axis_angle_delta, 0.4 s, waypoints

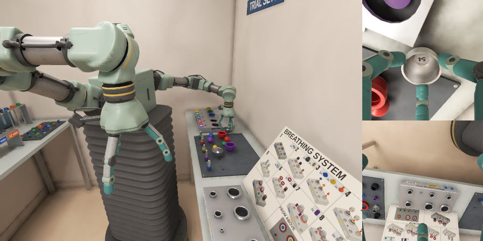R 330 -462 337, 0 0 -100, 0 100 0, 142, tips 0 -82 147, 71 41 147, -71 41 147. L 473 404 35, 0 0 -100, 26 97 0, 48, tips 0 31 146, 29 -16 146, -28 -16 146. Base. Camera 558 -761 583, -31 87 -39, 95 31 -5

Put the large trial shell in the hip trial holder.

right position: 0.0 0.0 0.0
left position: -2.3 2.5 4.4; rotation: 0.03 0.17 0.99 0.5; gripper: 3.3; thumb: 0.0 -1.4 -0.5; index: -1.7 1.0 -0.6; middle: 1.7 1.0 -0.7
base: 0.0 0.0 0.0
